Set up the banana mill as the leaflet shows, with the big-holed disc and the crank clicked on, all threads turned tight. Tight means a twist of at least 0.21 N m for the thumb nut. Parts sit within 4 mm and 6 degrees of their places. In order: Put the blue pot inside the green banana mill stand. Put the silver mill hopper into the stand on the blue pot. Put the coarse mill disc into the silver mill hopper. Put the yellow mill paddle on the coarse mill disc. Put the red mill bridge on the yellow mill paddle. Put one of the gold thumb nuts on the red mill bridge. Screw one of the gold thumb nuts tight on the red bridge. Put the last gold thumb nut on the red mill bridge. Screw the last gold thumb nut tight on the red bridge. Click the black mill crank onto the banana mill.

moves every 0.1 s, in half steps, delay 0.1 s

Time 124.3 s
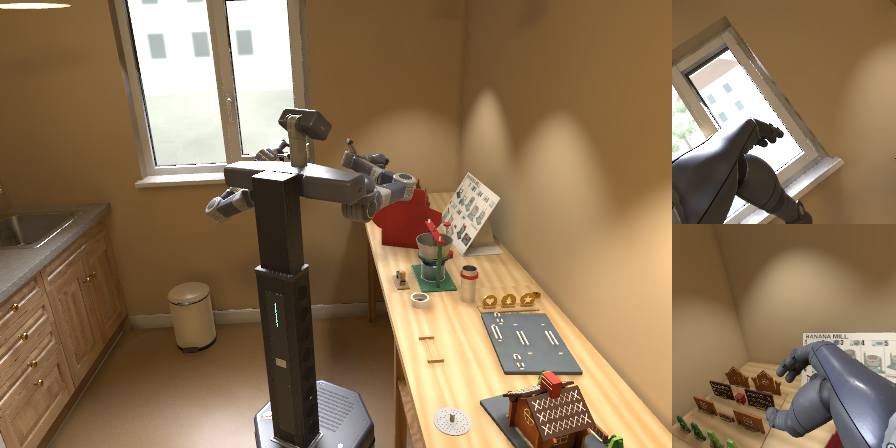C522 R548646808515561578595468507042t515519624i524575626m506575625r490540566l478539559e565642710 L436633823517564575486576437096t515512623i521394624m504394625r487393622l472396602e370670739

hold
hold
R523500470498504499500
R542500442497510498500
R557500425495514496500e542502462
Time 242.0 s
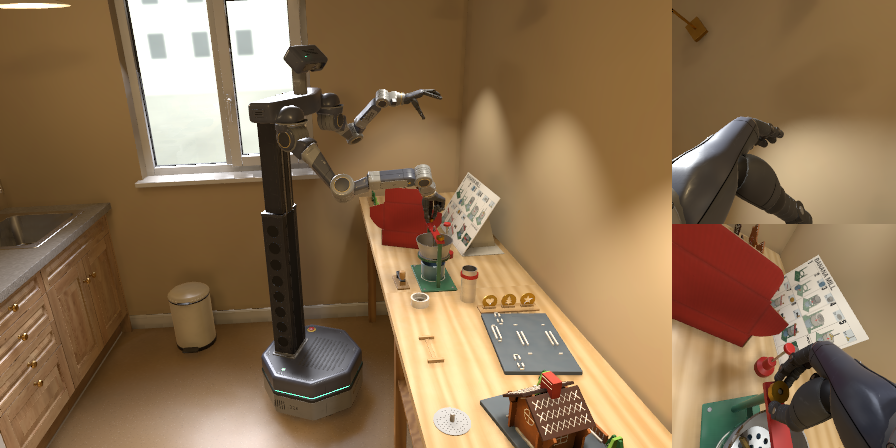C522 R592677708498600500561502580024t515526625i524566626m507566626r490541566l478539559e502635683 L613584835576564497436576503096t515512623i521394624m504394625r487393622l472396602e518621885

R494500498501596498500t502515496i499491497m499493497
R494498498501600498500t503516495i498489497m499491497r500500497l501500497
R496498499500600500500t504517494i498488496m500490496r500500497l501501497
R497498500500600500500t504517495i498487496
R496498499500602500500m500491496r500500497l500500498e522508537
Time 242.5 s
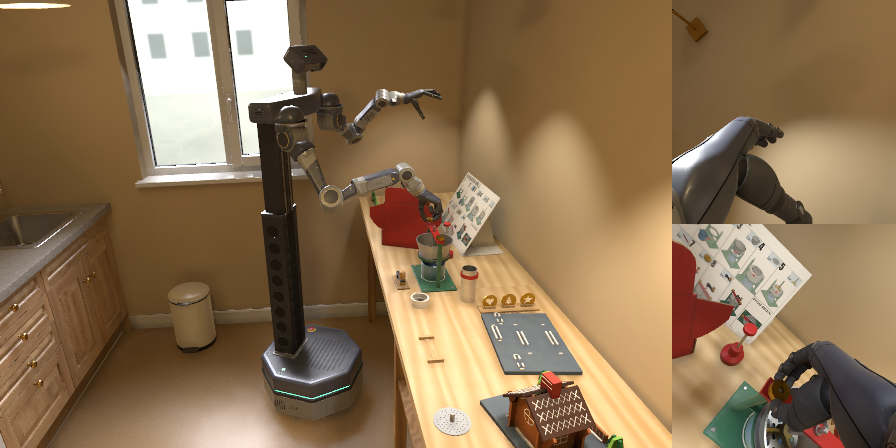C522 R591677708498600500600502502021t515529624i524566626m506565625r490540562l479539555e494646688 L613583835576564497436576503096t515512623i521394624m504394625r487393622l472396602e519621885

R496498499500604500500r500500497l500500498
R496498499499606502500
R496498499499606502500t502517495m500492497r500501497l500501498
R497498500499606502500t501514496i498489497m500494498e572460558
R497498500500604500500t501512497i498490498m500496499l500501499
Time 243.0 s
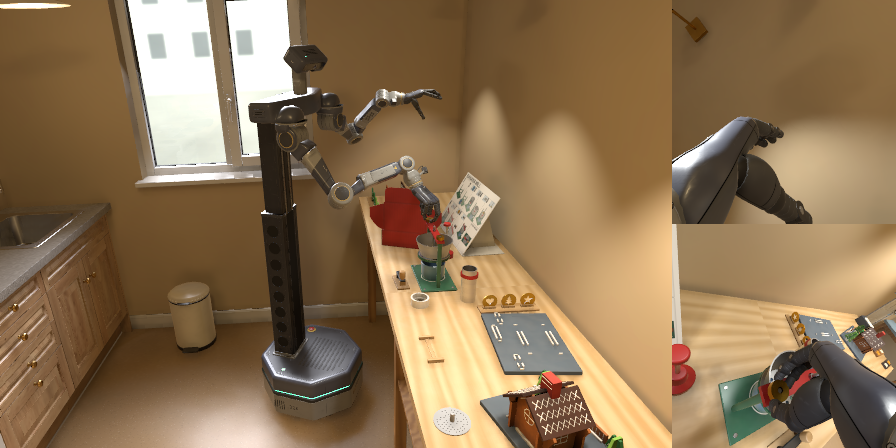C522 R591677708498600500557501418021t516529624i524565625m506564625r490541558l479540552e508642702 L613583835576564497436576503096t515512623i521394624m504394625r487393622l472396602e519621885

R496496499500600500500r500501499l500501499
R496496499500592500500i498491497
R496498499500574500500i498491497r499501499
R496498499500540500500
hold
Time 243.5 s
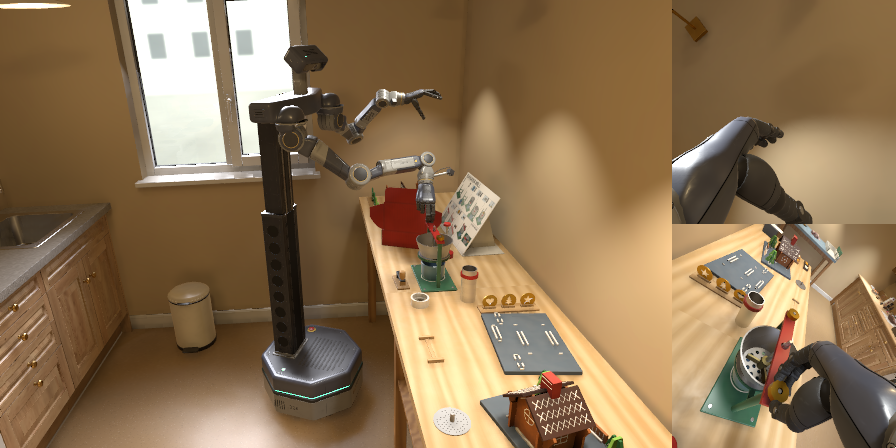C522 R591677709498600500479499402022t515528624i524565626m506564625r490542556l478541551e521628717 L613584835576565497436576503096t515512623i521394624m504394625r487393622l472396602e519621885

hold
hold
R496498499500498500500t502508498i499495499m500497499
R496498499500490500500t500501500i500499500m500499500
R497498498500460500500t500499500i500501500m500501500
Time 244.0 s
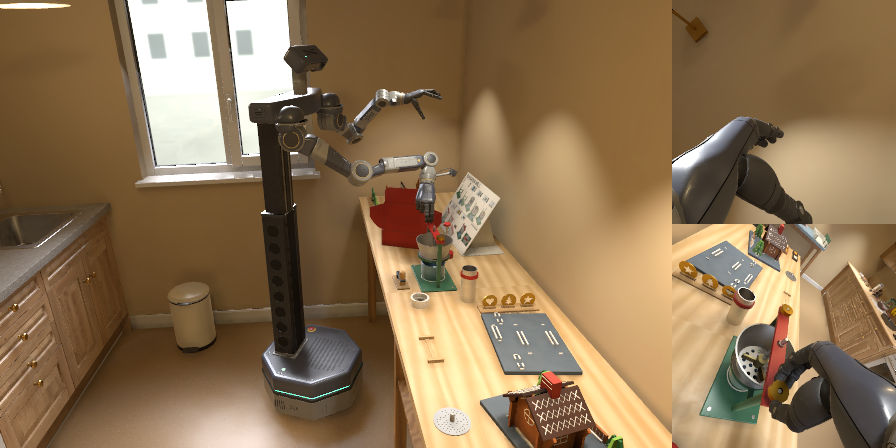C522 R591677709498600500479499402022t515528624i524565626m506564625r490542556l478541551e521629716 L613583835576564497436576503096t515512623i521394624m504394625r487393622l472396602e519621885

R495498496500430500500t499497500i500502500m500503500e457550444
R495498496501410498500t499496500i500503500m500504500
R497500498501400498500t500495500i500506500m500506500r500499501l500499501
R497500500500396500500t500497500i500505499r501497503l501498503
R497498500500394500500i500503499r500499506l501498505e435532440
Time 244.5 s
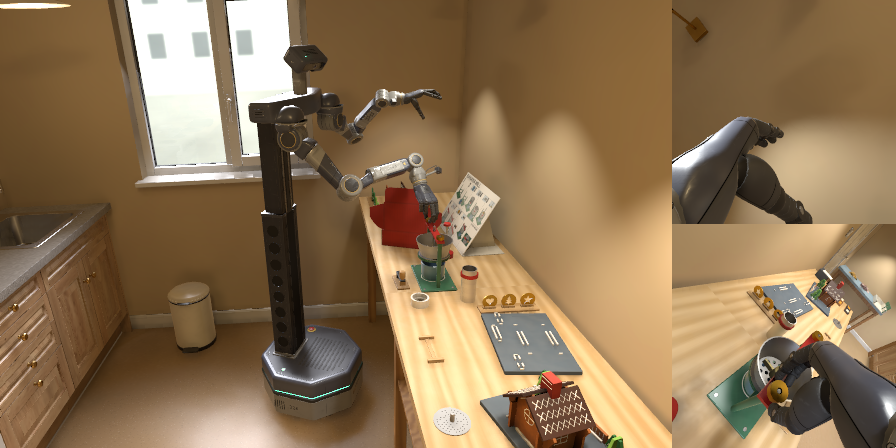C522 R591677708498600500543501410031t515523624i524569626m506569625r490542556l478541551e509641703 L613583835576564497436576503096t515512623i521394624m504394625r487393622l472396602e519621885

R497498500501394498500r500500505
R497498498501396498500r500500504
R497498498500396500500r500500502l500500503
R500498497500398500500r500500502e484482455
R500498497501400498500r500500502l500500503
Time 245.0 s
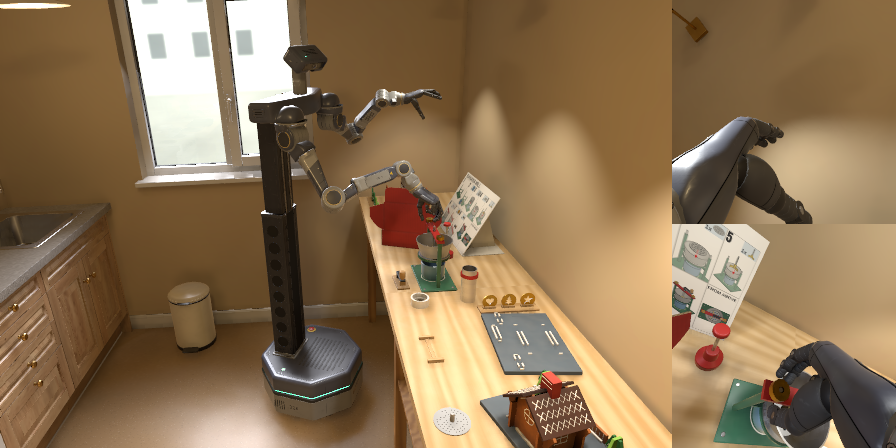C522 R591677709497600499600503496035t515522624i524572625m506571625r490540563l479539557e494645687 L613583835576564497436576503096t515512623i521394624m504394625r487393622l472396602e519621885

R498500496501400498500r500500502
R500500497503400500500r500500502
R500498497502400501500
R499496502500414500500
R499496502501452498500
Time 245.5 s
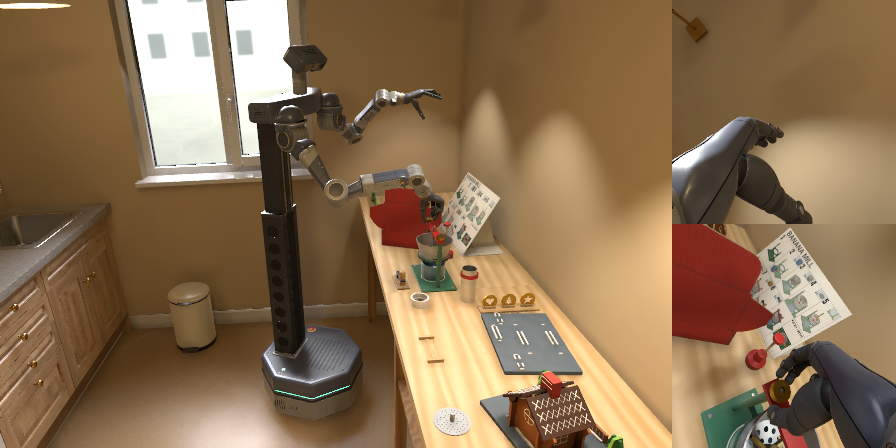C522 R591677708498600499562502578035t515522624i524572625m506571625r490540566l478539559e504633683 L613583834576564497436576503096t515512623i521394624m504394625r487393622l472396602e519621885

R497496500
hold
R494498498
Rt500505500i499496500m500495500
R498500499500502500500
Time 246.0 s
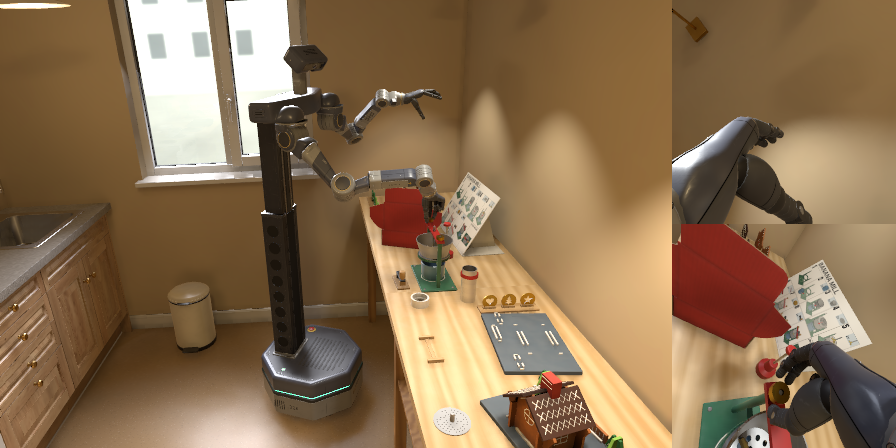C522 R591677709498600500552501585035t515522624i524572625m506571625r490540566l478539559e505632683 L613583835576564497436576503096t515512623i521394624m504394625r487393622l472396602e518621885

R498500499500504500500t500505500i500496500m500495500
R497498500500504500500t500504500i500496500m500495500
R496498499500504500500t500504500i500496500m500499500
R496498499500504500500t500499500i500496500
R497500498500520500500i500496500
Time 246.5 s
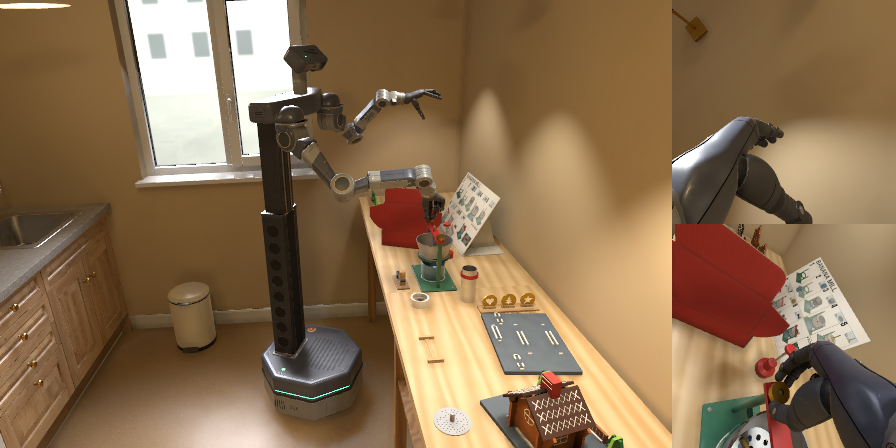C522 R591677709498600500555501584024t515527625i524566625m506567626r490540566l478539559e505633683 L613583835576564497436576503096t515512623i521394624m504394625r487393622l472396602e518621885

R497500498500556500500t501506499i500499500m500495499
R495500496500586500500t501514497i499496499m500492498r500500497l501500498
R495498496500596500500t502518496i499493498m500491497e455540503
R496498499500596500500t502518495i498490497m499490496r500500497l501501497
R498498499500596500500t503518494i498489496m499489495r500500497l501500497
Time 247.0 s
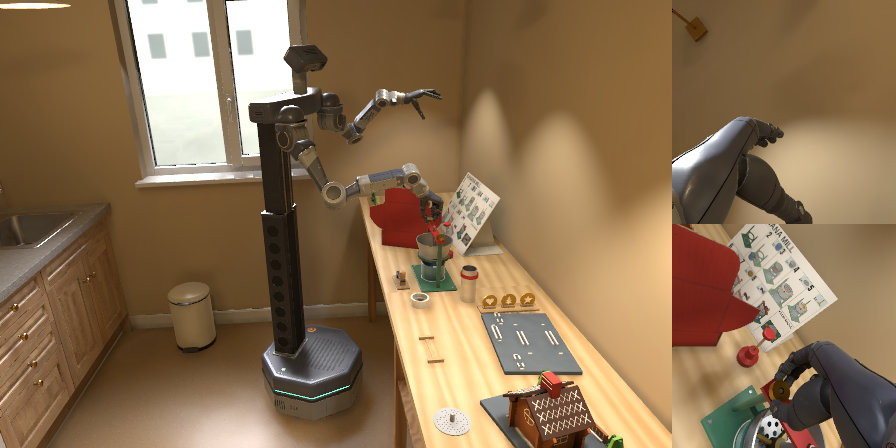C522 R591677708497600500594502534022t514529624i524566626m507566626r490540564l479539558e494643684 L613583835576564497436576503096t515512623i521394624m504394625r487393622l472396602e518621885

R498498499500600500500r500500497
R497498498500602500500t503518494m500490496r500500497l500500498
R497498498498604499500t502516495i498490497m500492497r500500497l500500498e541496542
R497498498498606499500t502518494m500491496l500500498
R498498496500606500500r500501497l500501498
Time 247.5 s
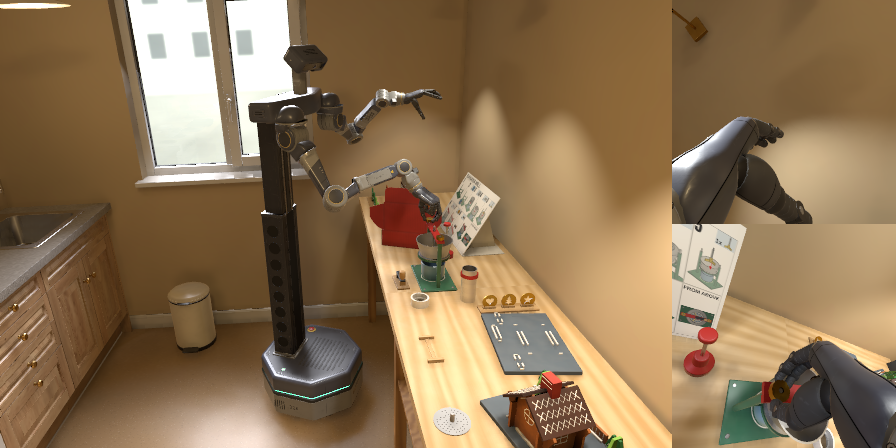C522 R591678709498600500582502443021t515529624i524566625m506565625r490540559l479539554e501645695 L613584835576565497436576503096t515512623i521394624m504394625r487393622l472396602e519621885

R496496495500606500500t502513497i499492498m500494498l500501498
R496496495499604502500i499493498e574448564
R496496495499598502500t502514496r500501499l500501499
R496498495500592500500t502516495
R495498496500568500500t502518495i499493498m500494498r499501499l500501499
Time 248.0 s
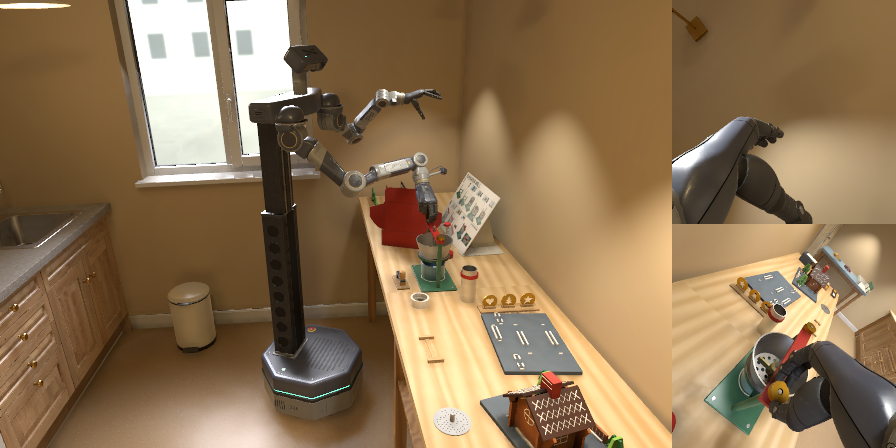C522 R591677708498600500500500400022t515528625i524565625m506564625r490541557l478541551e519631713 L613584835576565497436576503096t515512623i521394624m504394625r487393622l472396602e519621885

R495496496500532500500t503520494i499492498r499501499
Rt502518495i499493498r499502499
Rt503520494i499492498m499493497
Rr500501500
R495498496t501511498i499496499m500496499
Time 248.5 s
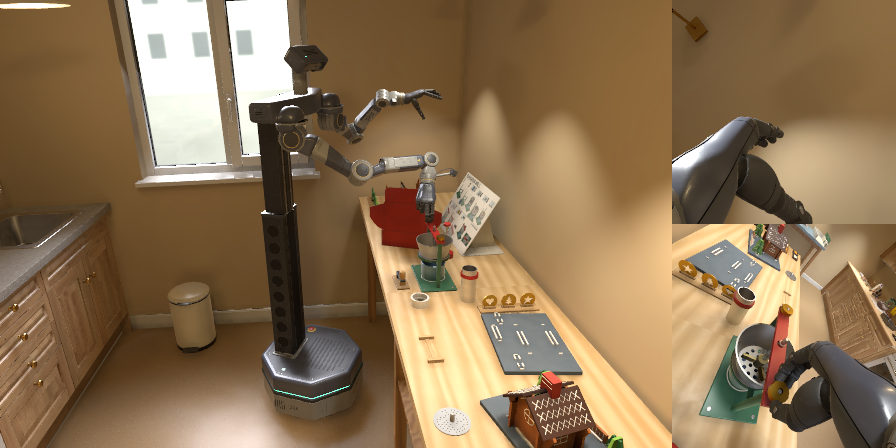C522 R591677708498600500478500403021t515528624i524564625m506563625r490543556l478542551e522628716 L613583835576564497436576503096t515512623i521394624m504394625r487393622l472396602e519621885

R495498496500498500500t499500500i499500500m501500500r500499500
R496498495500476500500t500498500i500502500m501502500
R496498495501442498500t500498500i500503500m500503500
R495500496501418498500t500497500i500504500m500504500e447556437
R496500499501404498500t500496499i500505500m500506500r500499502l500499501
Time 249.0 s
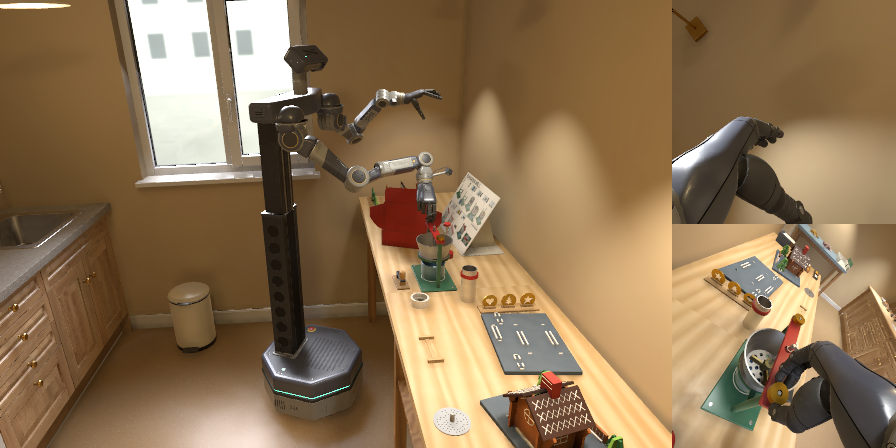C522 R591677708498600500515500401028t515524625i524568625m506566625r490542556l478542551e515636708 L613583835576564497436576503096t515512623i521394624m504394625r487393622l472396602e519621885

R497500500500396500500m500505500r500499506l500499503
R497500500498394499500r500499505l501497504
R496500502501394498500t501500500l501499506e435528440
R496500502501394498500m500501500r500500502l501500504
R497498500501396498500r500500502l501499503
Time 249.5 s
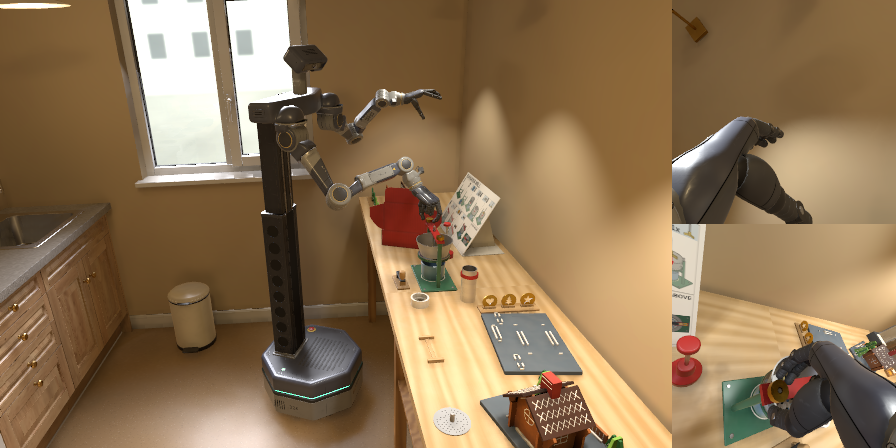C522 R591677708498600500591502459035t515521624i524571625m506571625r490541562l479539557e497646691 L613583835576564497436576503096t515512623i521394624m504394625r487393622l472396602e518621885

R497498498500398500500r500500502l500500502
R498498496500398500500r500500502l500500502
R500500497501402498500r500500502
R500498497503404500500r500500502
R497498498502402501500
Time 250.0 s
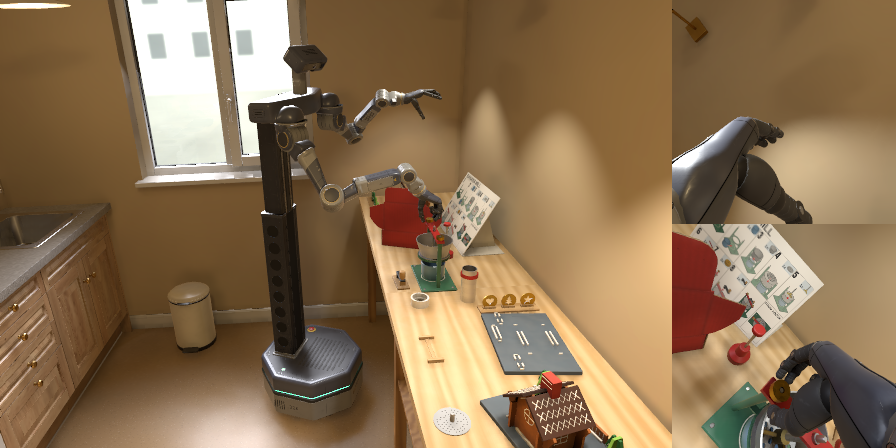C522 R591678708498600499587502550035t515522624i524571625m506572625r490541565l478539559e496640682 L613583834576564497436576503096t515512623i521394624m504394625r487393622l472396602e519621885

R498498499500402500500r500499501
R499496502501430498500
R497496500503468500500
R496498499
hold
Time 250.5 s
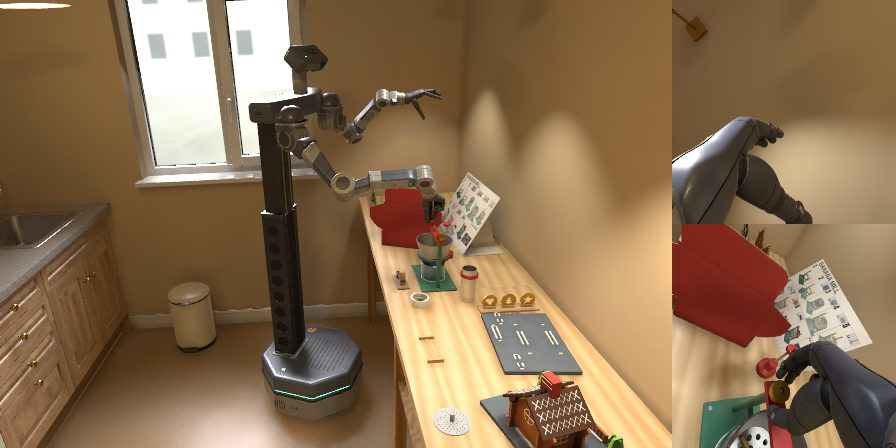C522 R591677708498600500551501586035t515522624i524571625m506572625r490540566l479539559e506632683 L613584835576565497436576503096t515512623i521394624m504394625r487393622l472396602e518621885

hold
hold
R498500499500502500500t500504500i500496500m500495500
R497500500500504500500
R496498499498504499500t500504500i500496500m500495500
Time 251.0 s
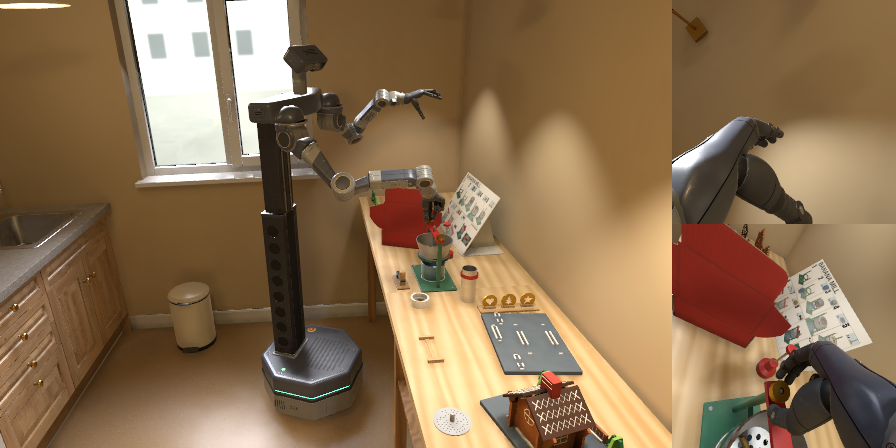C522 R591677708498600500552501585031t515523624i524569625m506570625r490540566l479539559e506632683 L613583835576564497436576503096t515512623i521394624m504394625r487393622l472396602e518621885

R496498499498504499500t500504500i500496500m500495500
R496498499500504500500i500496500m500499500
R497498498500512500500t500503500i500496500
R497500498500544500500t500499500i499500500m500499499e469522488
R497500498500580500500t500506499i499497499m500494498r500500499
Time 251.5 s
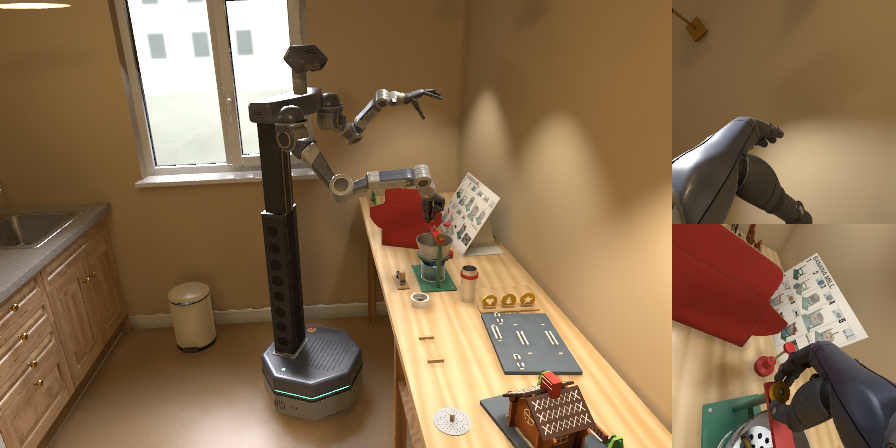C522 R591677709498600500566502575024t515527624i524565626m507567626r490540566l479539559e502635682 L613584835576565497436576503096t515512623i521394624m504394625r487393622l472396602e518621885

R494498498501594498500t501512497i499495498m499492497r500500497l501500497
R496498499501596498500t501513496i499493498
R497498498500598500500t501513496i499492498m499490497r500500497
R498498499500598500500t501514496i499491498m500489497r500500497l501500498
R498498499500602500500t502516495i498490497m500488496l500500498
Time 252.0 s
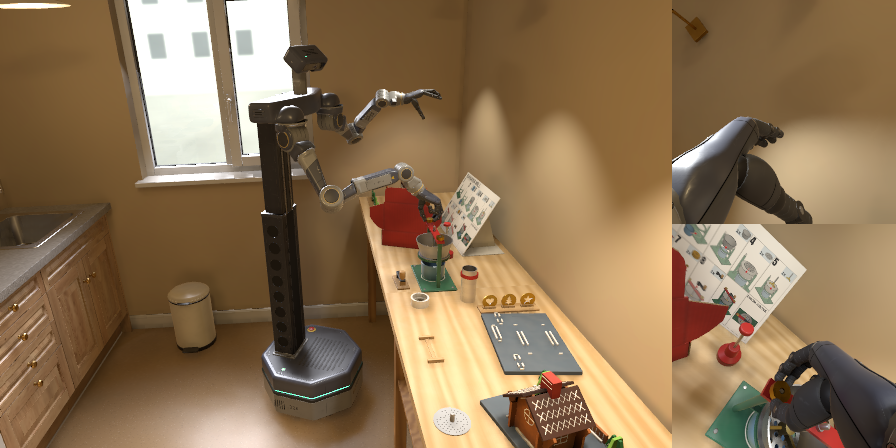C522 R591678709498600500600502495021t515529624i524565625m506567625r490540562l479539556e494645686 L613583835576564497436576503096t515512623i521394624m504394625r487393622l472396602e519621885

R497498498500604500500r500500497l500500498e540496543
R497498498500606500500i498491497r500501497l500500498
R497498498499606502500t501517495l500501498
R497498498499606502500
R497498498500604500500m500490496r500501498l500501498e577452564
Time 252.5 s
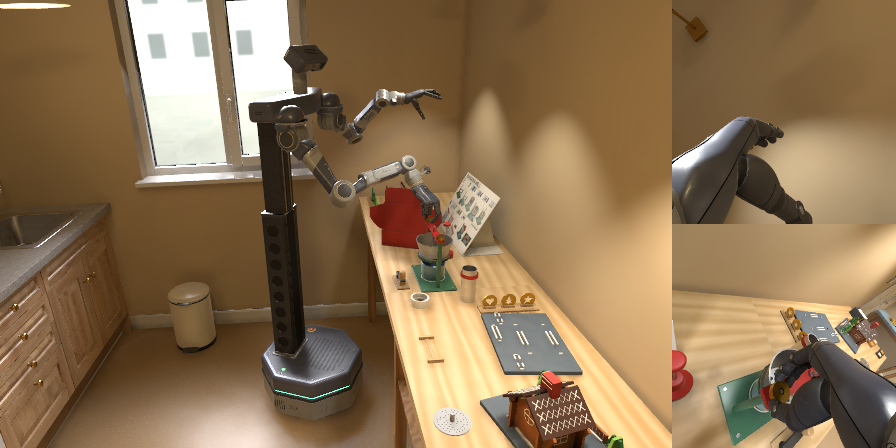C522 R592677709498600500550501413021t516529624i524564625m506566625r490540558l479540553e508641701 L613584835576565497436576503096t515512623i521394624m504394625r487393622l472396602e518621885

R497498498500600500500
R497498498500592500500
R497498498500576500500t500518494r500501499l500501499
R496498499500544500500
hold
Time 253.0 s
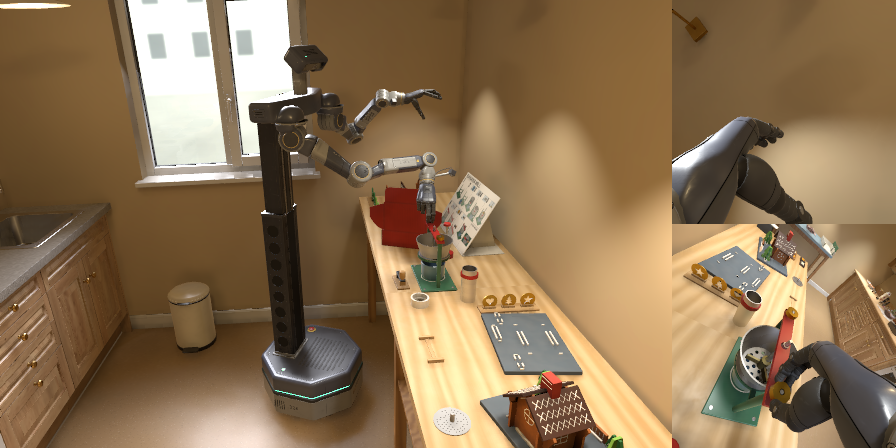C522 R592677708498600500479499402021t515529624i523564625m506566625r490542556l478541551e522627716 L613584835576565497436576503096t515512623i521394624m504394625r487393622l472396602e519621885

R496498499500502500500r499501499
hold
hold
R496498499500498500500t500512496i499494498m500492497
R496498499500490500500t500503499i500498499m500498499
